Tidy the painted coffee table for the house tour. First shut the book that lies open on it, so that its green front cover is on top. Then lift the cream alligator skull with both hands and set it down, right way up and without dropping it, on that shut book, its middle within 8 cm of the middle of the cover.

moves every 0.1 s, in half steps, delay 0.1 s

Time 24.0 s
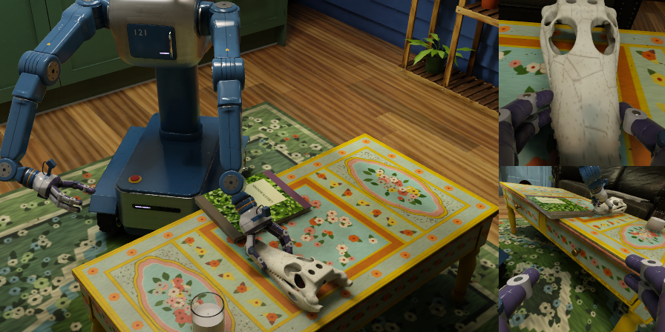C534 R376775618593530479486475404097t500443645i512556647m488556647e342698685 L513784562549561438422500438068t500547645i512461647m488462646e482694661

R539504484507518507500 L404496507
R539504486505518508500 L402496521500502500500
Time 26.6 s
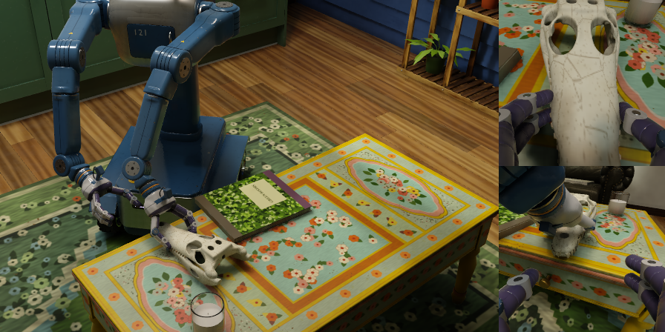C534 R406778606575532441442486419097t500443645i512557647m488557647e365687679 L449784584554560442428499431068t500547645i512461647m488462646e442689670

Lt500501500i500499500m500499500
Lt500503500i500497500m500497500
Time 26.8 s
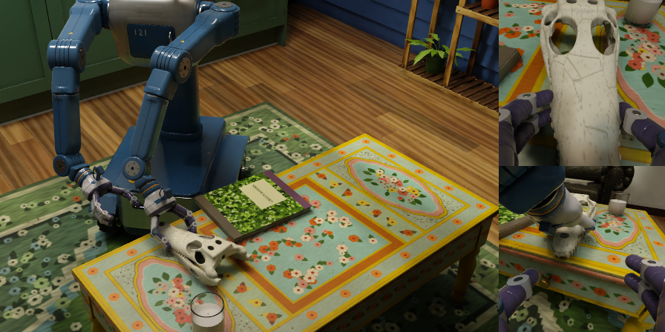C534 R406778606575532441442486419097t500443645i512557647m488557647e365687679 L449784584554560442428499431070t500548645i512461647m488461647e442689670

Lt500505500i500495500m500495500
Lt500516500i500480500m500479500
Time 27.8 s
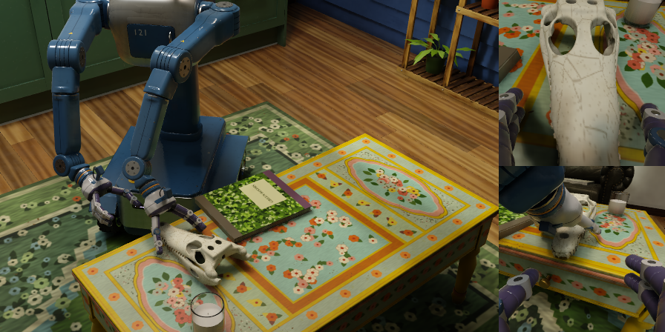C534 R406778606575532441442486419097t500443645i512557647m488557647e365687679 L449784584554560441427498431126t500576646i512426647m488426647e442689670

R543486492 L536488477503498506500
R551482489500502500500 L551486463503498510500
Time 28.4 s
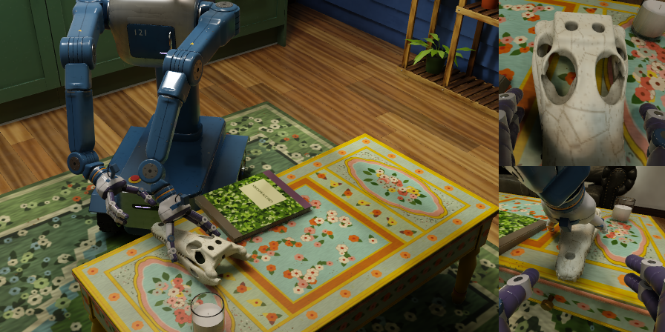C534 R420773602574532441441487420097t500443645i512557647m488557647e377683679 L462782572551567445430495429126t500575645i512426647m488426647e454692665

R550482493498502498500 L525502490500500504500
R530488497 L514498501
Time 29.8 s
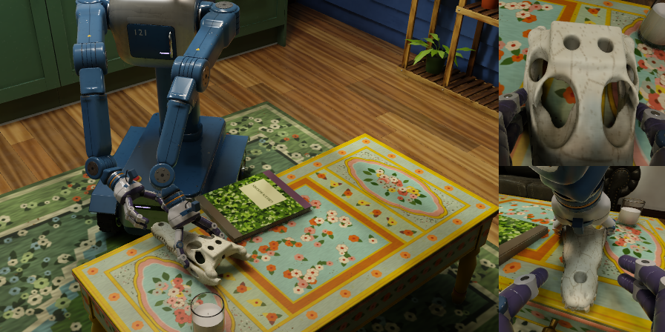C534 R432779598574531440441486421073t500456646i512546647m488546647e381694680 L466783568549568446430493429113t500565645i512435647m488436647e456694664

R516540495i500488500m500488500 Lt500492503i500507502m500506502
R512532499500502502500t500502500i500488500m500488500 Lt500479504i500518504m500516504
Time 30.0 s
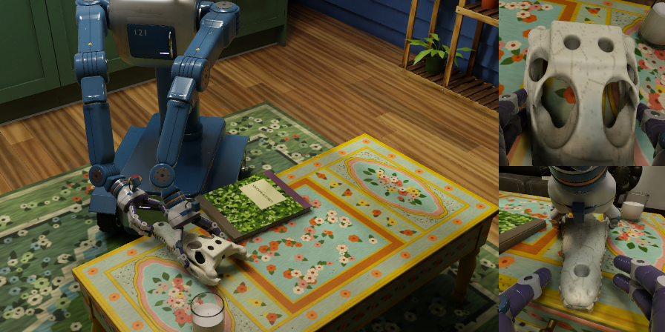C534 R433783596573531439440486421067t500457646i512541647m488541647e381698681 L466783568549568445430493429113t500565645i512435646m488436646e456694664

R506516501t500506500i500488500m500488500 Lt500468503i500526503m500525504
Rt500511500i500488500m500488500 Lm500525503
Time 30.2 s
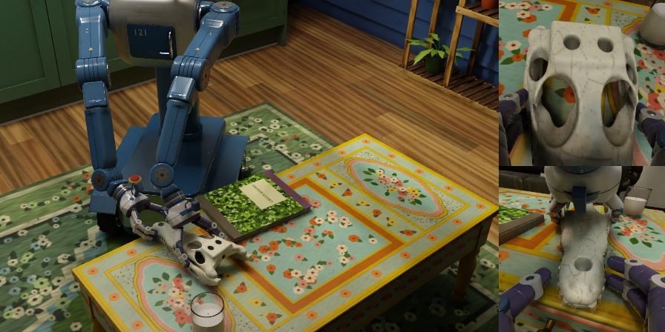C534 R434786596573531439440486421060t500457646i512534647m488534647e381703682 L466783568549568445430493429110t500564647i512437647m488437648e456694664

Rt500512500i500489500m500489500 Lt500467500i500526501m500527501
R501498508t500512500i500495500m500501500 Lt500467500
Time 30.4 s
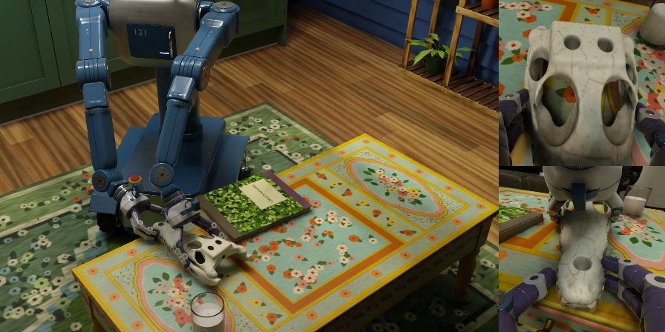C534 R434786595572532439440486422047t500464646i512527647m488529647e381704682 L466783568549568445430493429109t500563647i512437648m488437648e456694664

Rt500502500i500499500m500498500 Lm500528501
Rt500511497i500491497m500489497
Rt500521493i500481494m500478494
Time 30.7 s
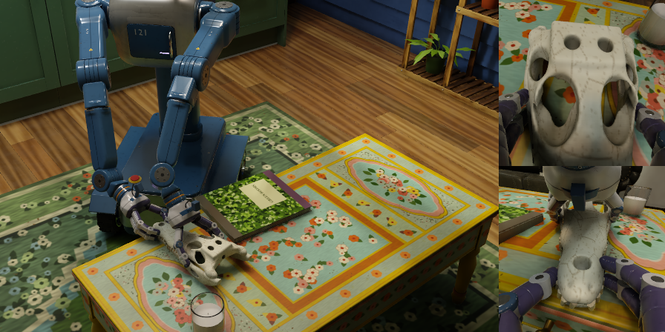C534 R434786595572532439440486422044t500467646i512527647m488529647e381704682 L466783568549568445430493429109t500563647i512438647m488438647e456693664

Rt500530489i500474491m500473491
R501496508i500476491m500474491 L503496510
R501480508t500530488i500475491m500473490 L503480510
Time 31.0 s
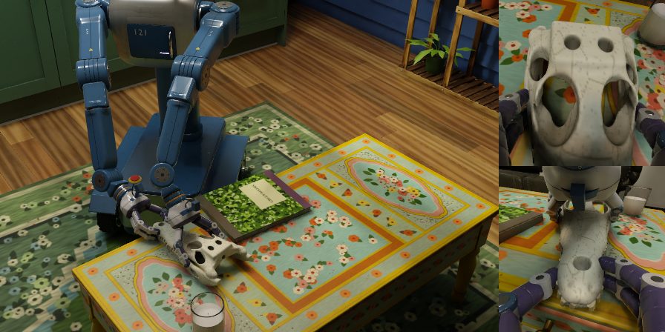C534 R434786595572532439440486422041t500469645i512525646m488528647e382704682 L466783568549568445430493429108t500563647i512438647m488438647e456693664

R503460508 L505460512
R505440512500496498500t500530489m500473491 L510436517498496500500
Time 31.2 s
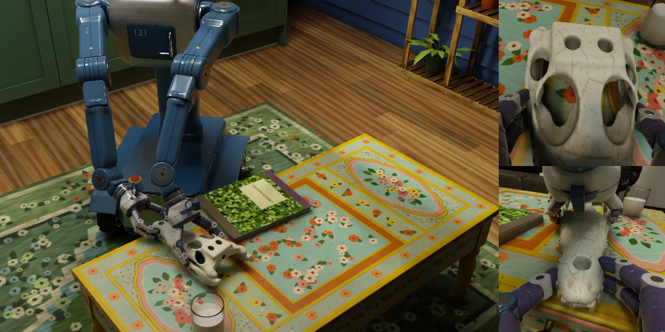C534 R434784595572532439439486422040t500469645i512525646m488527647e382702682 L466782569549568446430493429108t500563647i512438647m488438647e456692664

R508434519500490500500 L515424531498490500500
R513452533500482500500 L527442556500482498500
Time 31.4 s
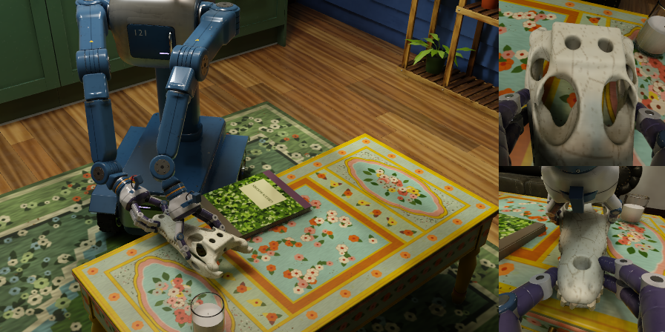C534 R435777596573532440441486421040t500469645i512525646m488527647e383695681 L467775570549568446431492428108t500563647i512438647m488438647e456685664

R520476546500474500500 L539470577500474500500
R525492552500468498500 L544490586500470500500
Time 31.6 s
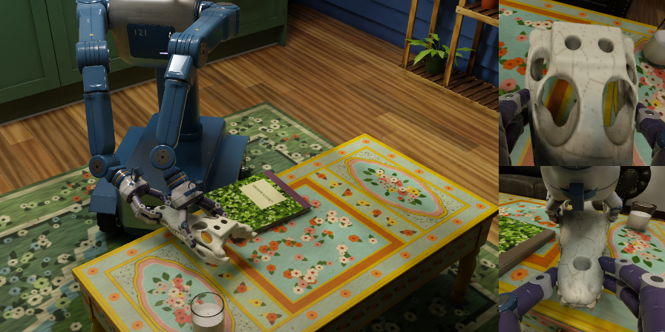C534 R436773600577532445447486416040t500469645i512525646m488527647e384689680 L471770577554568450437493423108t500563647i512438647m488438647e455676665

R527496550500468498500 L546494588500468500500
R529498552500468500500 L547496592500468498500
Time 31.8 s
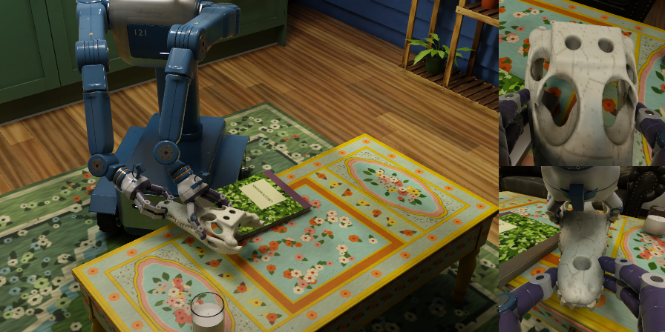C534 R440773606584532457459486410040t500469645i512525646m488527647e383688680 L477770588560568458448493415108t500563647i512438647m488438647e455668666

R531498551500468500500 L547496592500468498500
R531498547500468500500 L544496588500468500500
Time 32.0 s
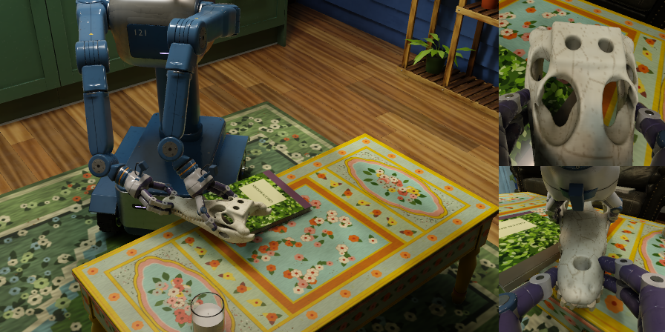C534 R443773611589532467470486406040t500469645i512525646m488527647e384688680 L482770597564568465458493409108t500563647i512438647m488438647e456664667

R533498547500468500500 L545498590500468500500
R535498549500468500500 L543498590500468500500
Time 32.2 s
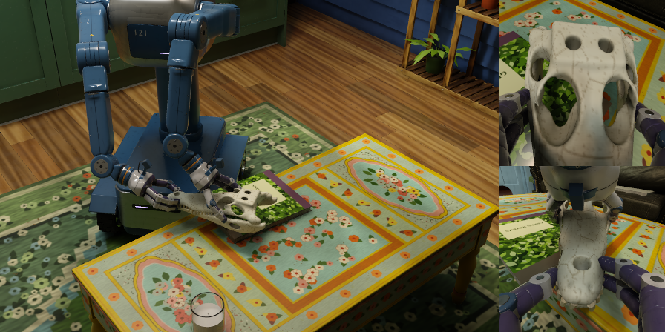C534 R445773615591532475478486403040t500469645i512525646m488527647e384689680 L486770604567568471467492406108t500563647i512438647m488438647e456662667

R537498549500468498500 L542498588500470500500
R534500543500470498500 L538500581500470498500
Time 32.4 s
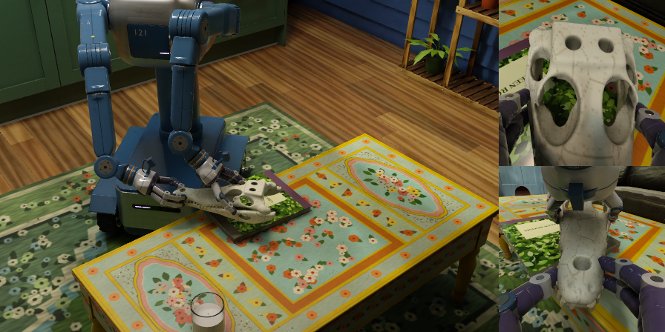C534 R449773620594532486490486402040t500469645i512525646m488527647e385690681 L490770614570569478477492403108t500563647i512438647m488438647e457659668

R529506535500472500500 L531506571500472498500
R521516528500482500500 L523516550500482500500
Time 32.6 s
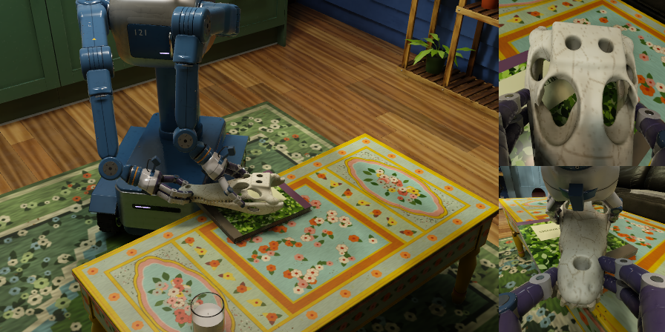C534 R453773623595532495500486401040t500469645i512525646m488527647e385693681 L494770622572568486487492401108t500563647i512438647m488438647e458658668

R514522523 L515522529500492500500
R505512516 L505514514
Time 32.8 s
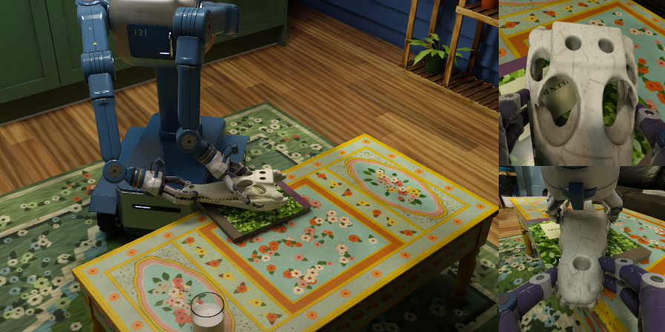C534 R455776626595532501505486401040t500469645i512525646m488527647e386698682 L497773626572568490493492401108t500563647i512438647m488438647e460658667

L501504506
R499496508500498500500
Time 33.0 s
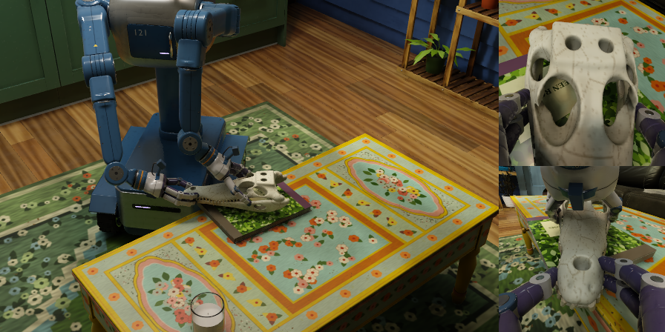C534 R455777626595532501505486401040t500469645i512525646m488527647e386700682 L497774627572568490493492401108t500563647i512438647m488438647e460659667

hold
hold
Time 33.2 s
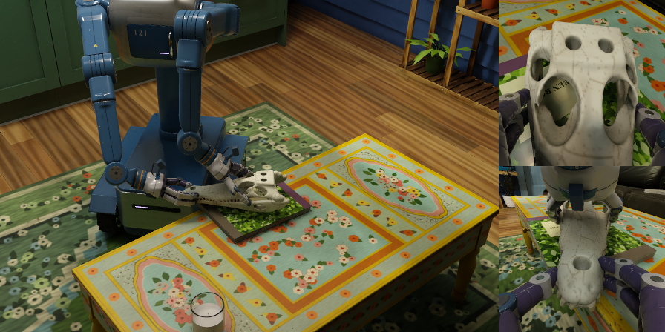C534 R455777626595532501506486401040t500469645i512525646m488527647e386700682 L497774627572568490493492401108t500563647i512438647m488438647e460660667

R499504508 L500506504
R499514510 L500516504
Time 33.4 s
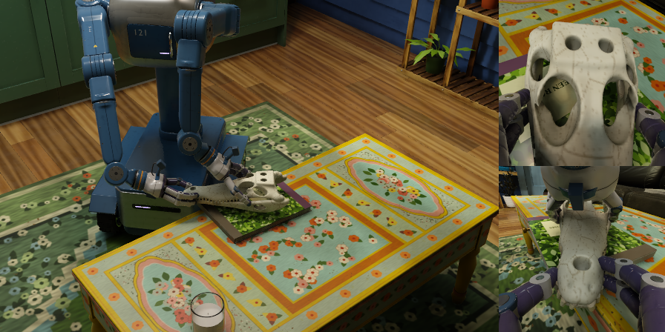C534 R455778626595532501506486401040t500469645i512525646m488527647e386701682 L497775627572568490493492401108t500563647i512438647m488438647e460660667

R499516510 L500518502
R499510508 L500512502
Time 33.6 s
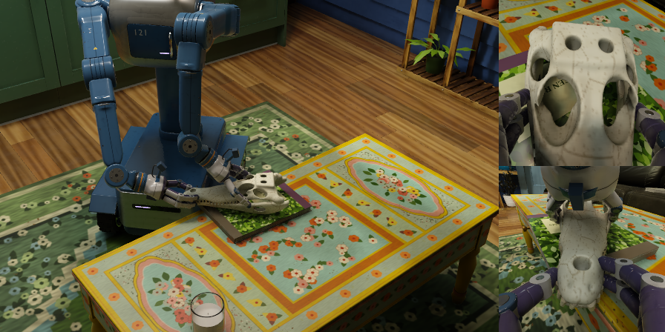C534 R455780626595532501506486401040t500469645i512525646m488527647e386703683 L497777627572568490493493400108t500563647i512438647m488438647e460661666

R499504510 L500506504
R499502510 L500506504
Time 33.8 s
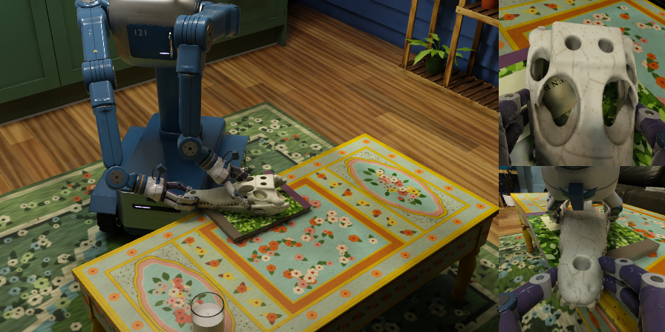C534 R455781626595532501506486401040t500469645i512525646m488527647e385705683 L497778627573568490493492401108t500563647i512438647m488438647e460663666

hold
hold
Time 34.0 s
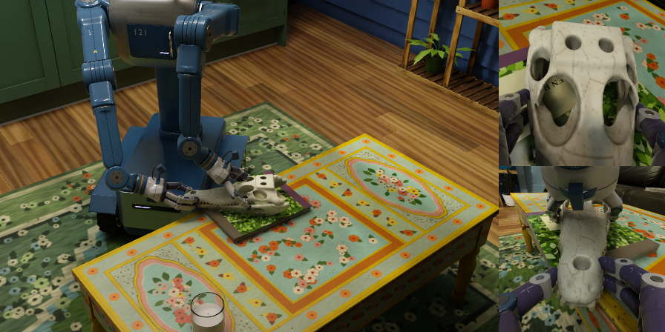C534 R455781626595531501506486401040t500469645i512525646m488527647e385706684 L497778627573568490493492401108t500563647i512438647m488438647e460663666

R499502510t500523493i500481494m500479494 L502508502t500476502i500518502m500521502
Rt500508498i500493498m500493498 Lt500492501i500506501m500507501
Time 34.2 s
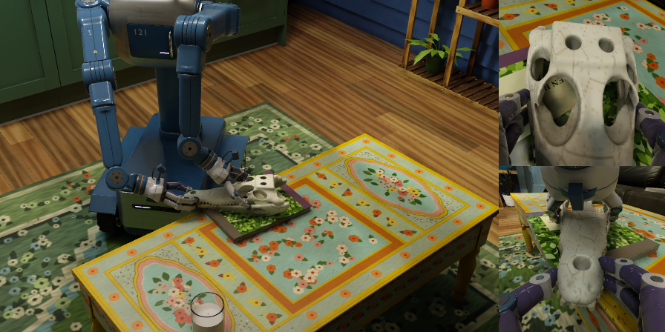C534 R455781626595531501506486401041t500469645i512525646m488527647e385707684 L497778627573568490493492401108t500563647i512438647m488438647e460664665

Rt500499500i500501500m500501500 Lt500501500i500499500m500499500
R499498510t500497500i500503500m500503500 L500504502t500503500i500497500m500497500
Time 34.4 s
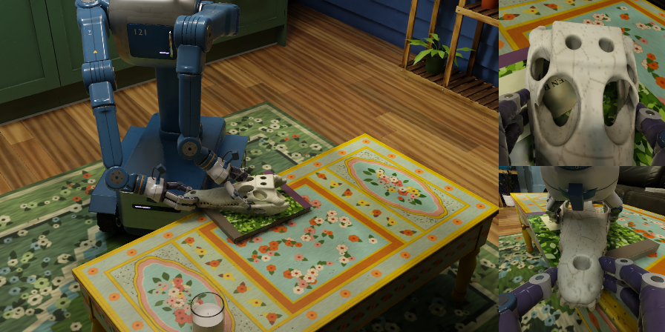C534 R455781626595531501506486401042t500468645i512526647m488528647e385707684 L497778627573568490493492401110t500564646i512438647m488437647e460664665

R493486511t500495500i500505500m500505500 L488496503t500504500i500495500m500495500
R487468507t500483500i500520500m500518500 L474486502t500511499i500492501m500490500
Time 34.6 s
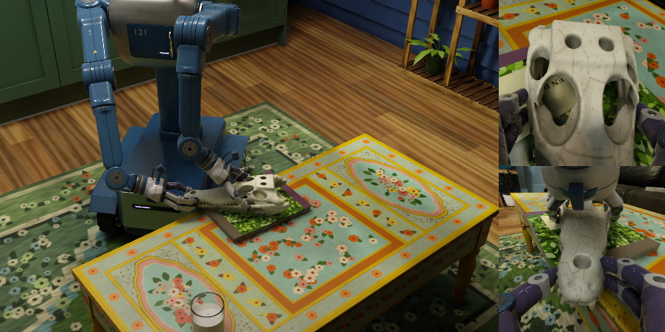C534 R455781626595532501506486401047t500465645i512529647m488531647e385705683 L496778627573568490493492401115t500567646i512435647m488435647e459663666

R476444506t500474500i500532499m500529499 L454468504t500509500i500491500
R469432507502498500500t500479500i500527499m500525499 L446456507t500506500
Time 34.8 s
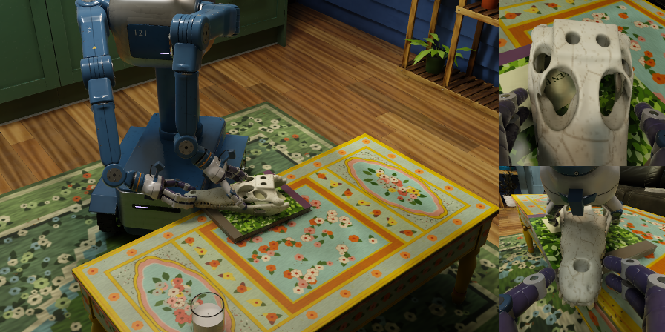C534 R452776626595532501506486401074t500453646i512543647m488544648e385697681 L491775627573568490493492401126t500575646i512428647m488427647e455661668

R457434512500498504500i500515499m500515499 L467444517
R446440519501500508500m500505500 L499430530t500499500
